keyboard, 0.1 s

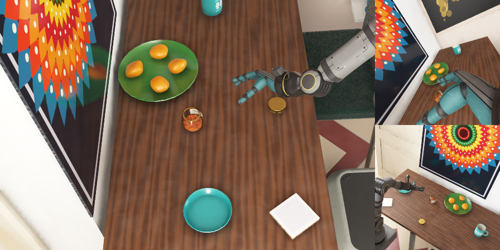R 31 1112 875, -90 39 -20, -9 30 95, 81, tips 13 -10 103, 18 89 104, 3 90 105. Camera 1390, -8 82 57, 100 10 0

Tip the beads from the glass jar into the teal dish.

> a14 f22 w11 i2 e1 l1
